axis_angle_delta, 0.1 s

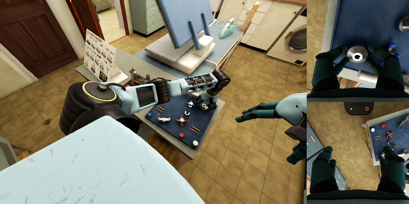R 411 -19 332, 0 0 -100, 0 100 0, 112, tips 19 -66 131, 19 66 131, -19 66 131, -19 -66 131. L 585 213 34, 0 0 -100, -65 76 -1, 44, tips 19 30 131, 19 -30 131, -19 -30 131, -19 30 131. Base. Head 54 53. Camera 98 60 633, 35 48 -80, 81 -59 0

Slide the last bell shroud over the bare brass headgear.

right position: 0.0 0.0 0.0
left position: 0.0 0.0 0.0; rotation: 0.93 -0.31 -0.17 0.1; gripper: 2.2; thumb: 0.0 -1.2 0.0; index: 0.0 1.3 0.0; middle: 0.0 1.2 0.0; ring: 0.0 -1.2 0.0
base: 0.0 0.0 0.0
